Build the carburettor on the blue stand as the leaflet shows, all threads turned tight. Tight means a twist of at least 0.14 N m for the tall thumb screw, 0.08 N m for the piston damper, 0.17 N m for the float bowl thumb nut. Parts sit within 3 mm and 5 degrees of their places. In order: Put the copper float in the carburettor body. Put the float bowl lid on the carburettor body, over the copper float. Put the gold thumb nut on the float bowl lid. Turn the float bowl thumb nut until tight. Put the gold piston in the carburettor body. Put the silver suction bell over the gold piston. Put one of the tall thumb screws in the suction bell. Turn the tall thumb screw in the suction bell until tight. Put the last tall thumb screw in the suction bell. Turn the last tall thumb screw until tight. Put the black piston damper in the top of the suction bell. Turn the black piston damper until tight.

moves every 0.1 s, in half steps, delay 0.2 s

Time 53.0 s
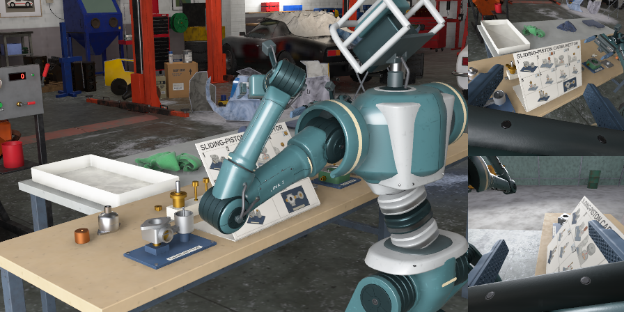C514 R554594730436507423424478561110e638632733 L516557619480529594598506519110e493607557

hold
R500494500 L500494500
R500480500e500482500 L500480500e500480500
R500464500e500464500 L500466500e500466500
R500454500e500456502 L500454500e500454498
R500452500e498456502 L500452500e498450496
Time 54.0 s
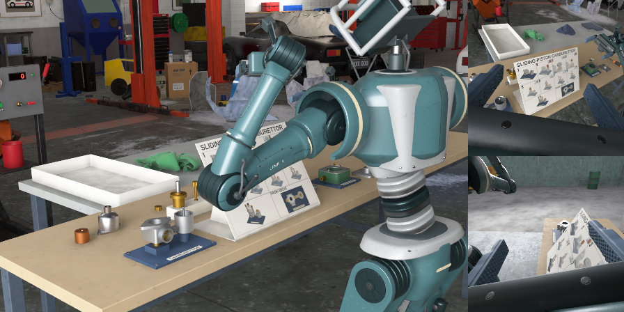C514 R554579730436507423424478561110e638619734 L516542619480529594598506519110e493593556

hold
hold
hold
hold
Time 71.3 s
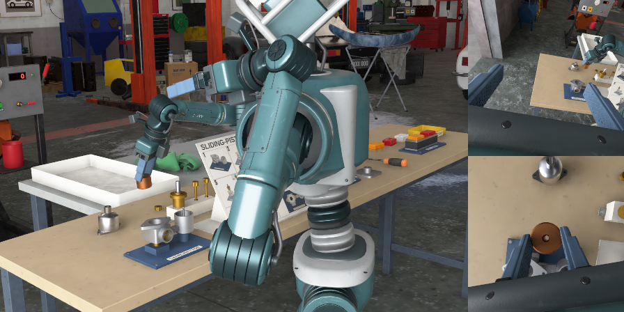C514 R438619666466591525546493588038e508586707 L483541524428529563567506574110e502591460

R576526491498526506500e532502516
R558536493498516502500e526500512
R534536496498508500500
R516530498500504500500
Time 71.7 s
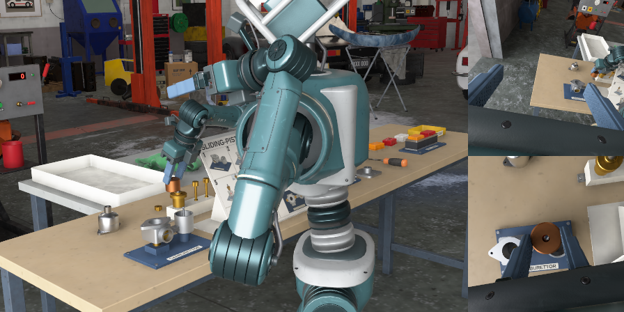C514 R457623665467589531565498576038e516587710 L483541524428529563567506574110e502591460

R504518498
hold
hold
hold
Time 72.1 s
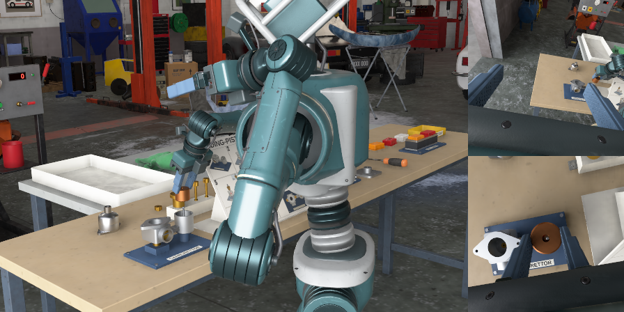C514 R460629664467589532567498574038e517589710 L483541524428529563567506574110e502591460

R502504500
R502508498
R502510496
R502510496
R500514498
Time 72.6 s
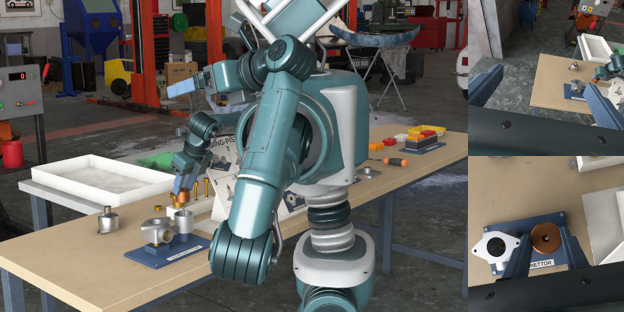C514 R460630664467589532567498574038e517589710 L483541524428529563567506574110e502591460

R500518498502500502500
R500524500
R500530500
R500534500
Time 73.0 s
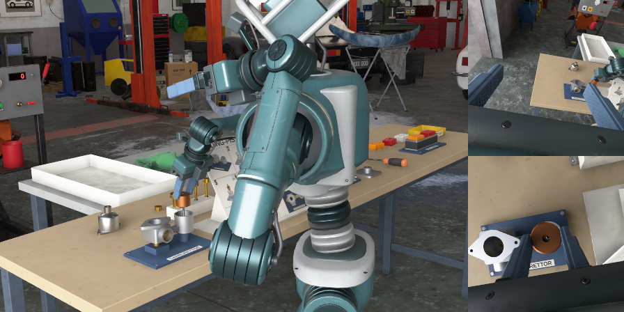C514 R460633663467589532567498574038e517591710 L483541524428529563567506574110e502591460

R500534500
R500530500
R500524500
R500516500
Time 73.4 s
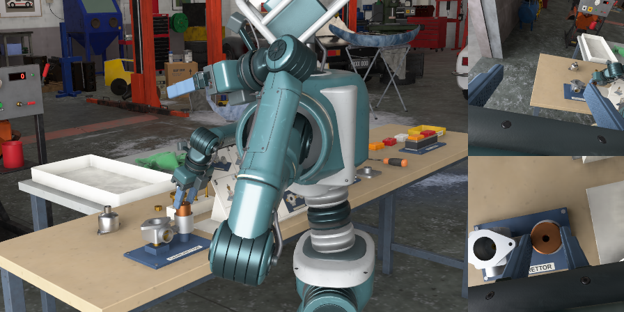C514 R460641663467589532567498574038e519594709 L483541524428529563567506574110e502591460

R500510500
hold
hold
hold
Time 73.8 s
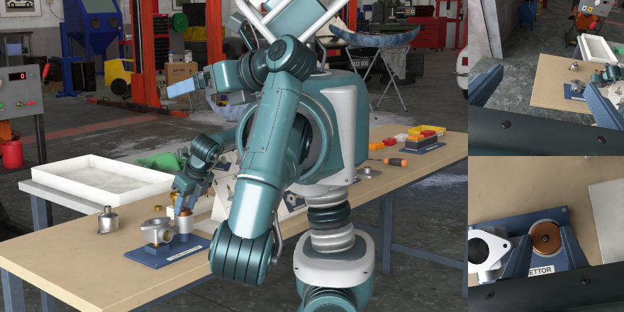C514 R460644663467589532567498574038e519595709 L483541524428529563567506574110e502591460

R500500500498500500511
hold
hold
hold
R500492500
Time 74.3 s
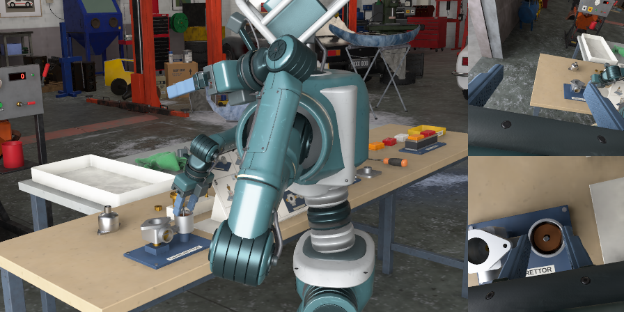C514 R460644663467589531567499574049e519595709 L483541524428529563567506574110e502591460

R500476500
R500454500500500500520
R500432502498500498500
R502414506496500498500
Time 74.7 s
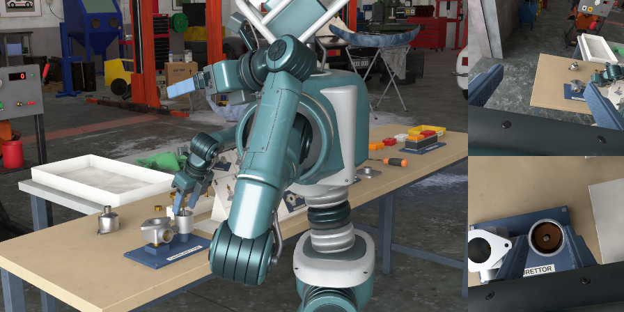C514 R460640663467589531567499574051e519593709 L483541524428529563567506574110e502591460

R504402510494500498500e496450514
R506398516492502498500e504444518
R508398526490504498500e514434520
R512404536490504498500e530438522
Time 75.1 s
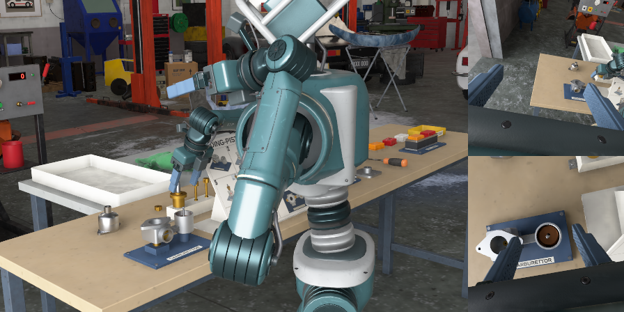C514 R461621665468590528567501574069e518583712 L483541524428529563567506574110e502591460

R516410548490506498500
R521420564492506496500
R525434578494506496500
R529450586496508496500
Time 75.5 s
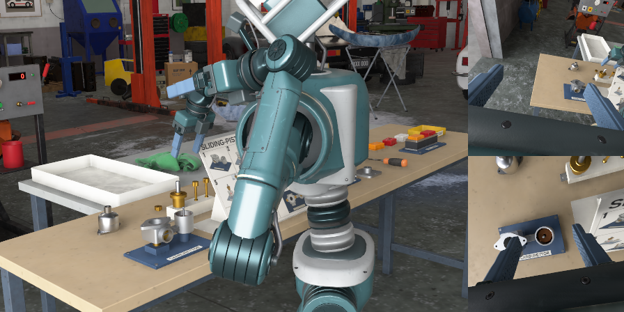C514 R464600674470593523570505571069e527571717 L483541524428529563567506574110e502591461

R531466594498508498500
R533480600498508498500
R535494602500510496500
R537502602502510496500
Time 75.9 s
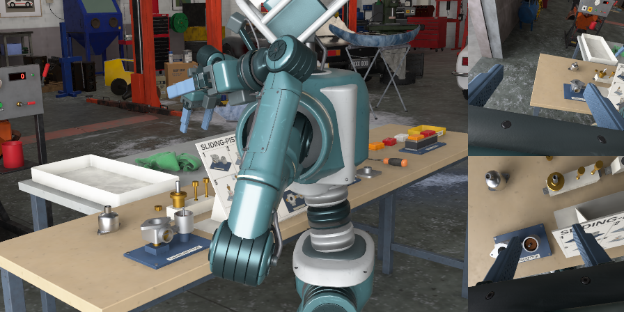C514 R470590694473594521574506568069e545566720 L483541524428529563567506574110e502591461

R539506600504510496500
R545506600504510496500
R549506596504510496500
R555506595504510496500
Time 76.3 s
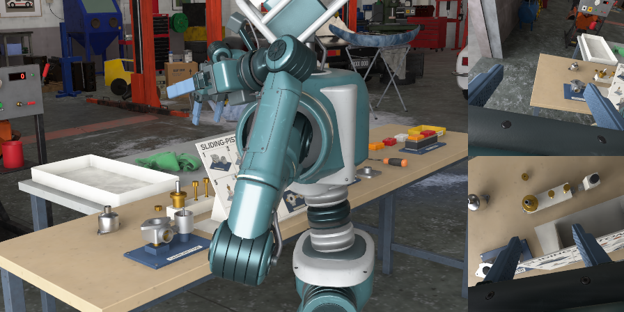C514 R478590716478595524578503562069e561562719 L483541524428529563567506574110e502591461

R561506589504510496500e554486483
R567506587506510496500
R569506583506510496500
R575506577504510496500
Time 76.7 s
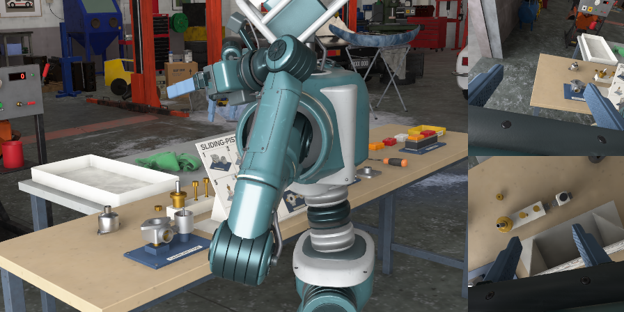C514 R491592737483595528583499556069e574559715 L483541524428529563567506574110e502591460

R581506573504512496500
R585504569504510496500
R587506563504510496500e538490476
R591506559504510496500e536494476
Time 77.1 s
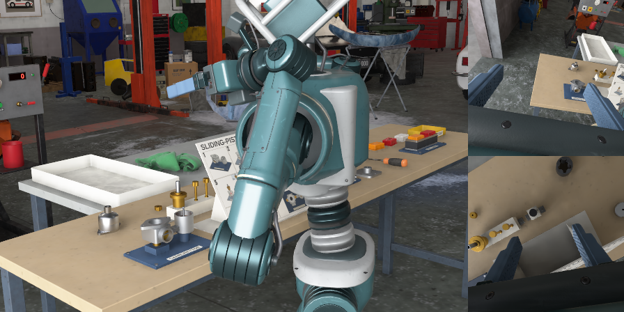C514 R508593754488594532587495549069e584554710 L483541524428529563567506574110e502591460

R593506555502510496500
R596512551502508498500
R594522549502508498500
R590534547500508500500
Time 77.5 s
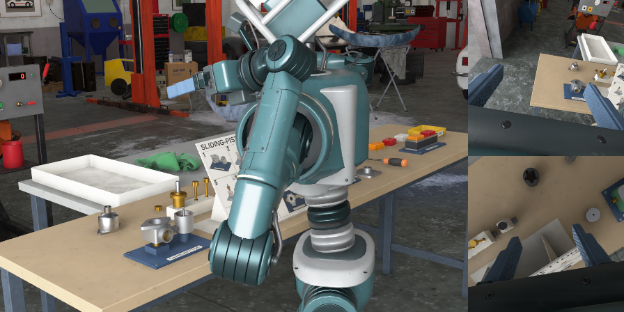C514 R528595768493594534590491542069e592552704 L483541524428529563567506574110e502591460

R584548543500508500500e520514486
R576562539500508502500e516518490
R566574533498506502500e510518494
R556584527498506504500
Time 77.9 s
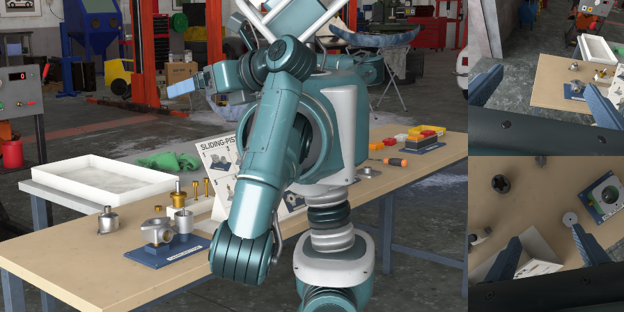C514 R547604778495594535593491537069e597554701 L483541524428529563567506574110e502591460

R546592522498506504500
R536598518496506504500
R528600512496504504500e490532512
R520602508498504504500e486534516
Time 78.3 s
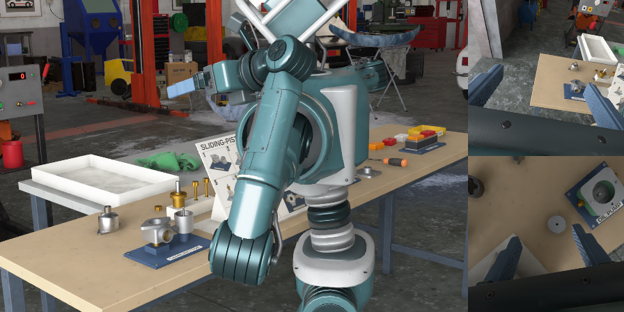C514 R558623784494594533594495533069e597559702 L483541524428529563567506574110e502591460

R514602506498504504500e482534518
R510592504498502502500e478532518 Le500498500
R508580502498500502500e478528516
R504564500498500502500e480526514
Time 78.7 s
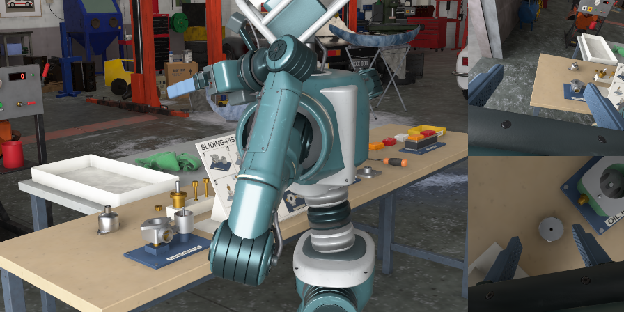C514 R562646786492595530595499530069e593567705 L483541524428529563567506574110e502591460

R502546500
R500528500
hold
hold
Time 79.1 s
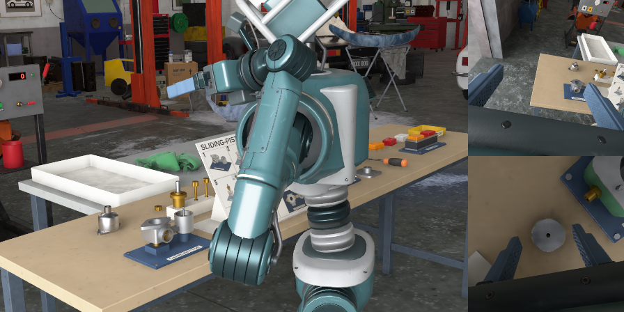C514 R563659786491595529595500530069e589571707 L483541524428529563567506574110e502591460

hold
R502512498
R502522496
R500524498
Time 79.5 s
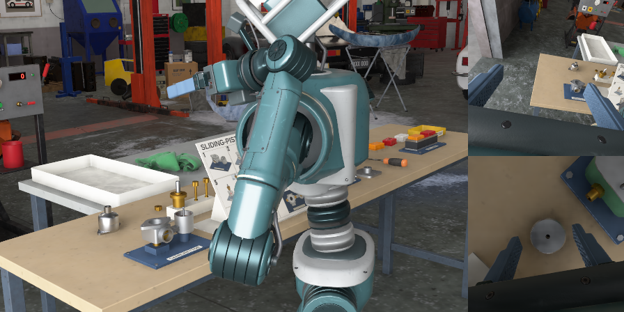C514 R563660786491595529595500530069e589571707 L483541524428529563567506574110e502591460

R500522500
R500518500
R500514500
hold
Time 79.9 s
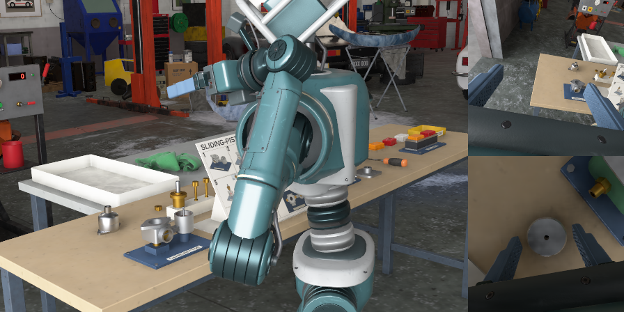C514 R563665786491595529595500530069e587573708 L483541524428529563567506574110e502591460

hold
hold
R500500500500500500479
hold
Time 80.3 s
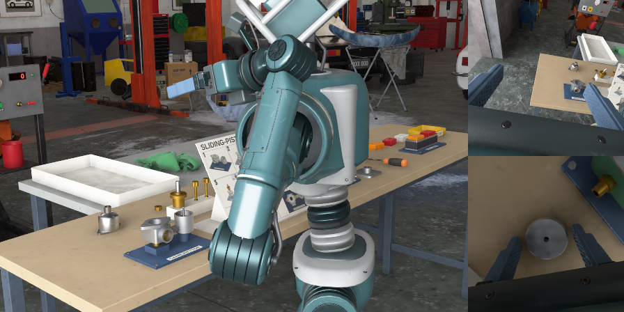C514 R563666785491595529595500530069e587574709 L483541524428529563567506574110e502591460

hold
hold
hold
hold
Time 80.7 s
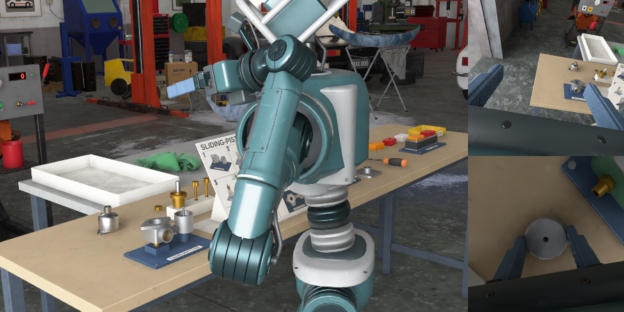C514 R563666785491595529595500530053e587574709 L483541524428529563567506574110e502591460

R500500500500500500494
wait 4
R500480500
R500456500
R498430498e528474484
R496410498500498500500
R494396498498496500500
